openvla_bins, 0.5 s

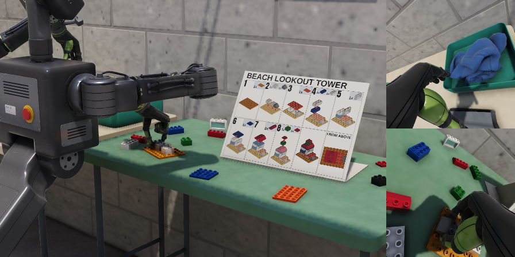R -123 42 1962, 2 97 25, 87 -14 48, 15, tips 16 26 124, 16 67 125, 6 45 62, -10 43 56, -22 42 51. L -463 -248 2207, 1 97 26, -29 25 -93, 96, tips 15 12 123, 21 -106 124, 4 -106 125, -13 -107 122, -28 -104 102. Base. Camera 564, -1 -97 -25

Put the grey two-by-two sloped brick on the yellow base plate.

129 129 129 128 128 128 1 128 128 128 128 128 128 128 128 128 128 128 128 128 128 128 128 128 128 128 128 128 255 128 128 128 128 128 128 128 128 128 128 128 128 128 128 128 128 128 128
